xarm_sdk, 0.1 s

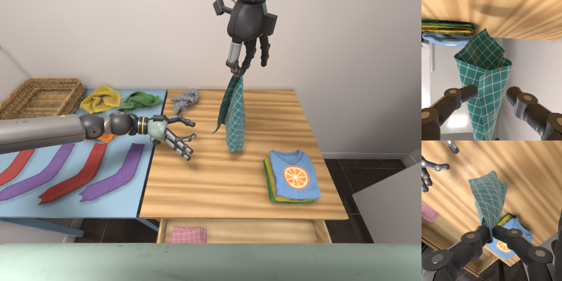R 529 -74 1190, 0 0 -100, 74 -67 0, 0, tips 0 -10 146, 23 84 143, 0 8 148, -23 78 145. L 517 73 962, 11 -95 -28, 99 11 3, 32, tips 0 26 145, 23 -103 129, 0 -24 147, -23 -102 129. Base. Head 0 54. Camera 127 2 1445, 58 0 -82, 0 -100 0
right.set_servo_cartesian([528.9, -73.9, 1190.1, 179.9, -0.1, 47.7])
right.set_gripper_position(0)
right.move_thumb(0.0, -9.9, 146.2)
right.move_index(23.0, 84.0, 143.1)
right.move_middle(0.0, 7.5, 148.0)
right.move_ring(-23.0, 77.8, 145.1)
left.set_servo_cartesian([516.5, 72.6, 962.0, 173.2, 73.7, 89.7])
left.set_gripper_position(213)
left.move_thumb(0.0, 25.5, 145.2)
left.move_index(23.0, -102.6, 129.2)
left.move_middle(0.0, -23.8, 146.8)
left.move_ring(-23.0, -102.5, 129.0)
base.move(0.0, 0.0, 0.0)
head.move(0.1, 54.4)

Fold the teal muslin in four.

right.set_servo_cartesian([529.3, -74.7, 1189.4, 180.0, -0.1, 47.7])
right.move_thumb(0.0, 2.7, 140.5)
right.move_index(23.0, 88.8, 139.4)
right.move_middle(0.0, -10.2, 139.3)
right.move_ring(-23.0, 77.8, 145.0)
left.set_servo_cartesian([504.4, 62.5, 966.1, 168.0, 75.3, 90.6])
left.set_gripper_position(152)
left.move_thumb(0.0, 20.5, 143.7)
left.move_index(23.0, -101.1, 130.2)
left.move_middle(0.0, -16.2, 144.8)
left.move_ring(-23.0, -100.0, 131.5)
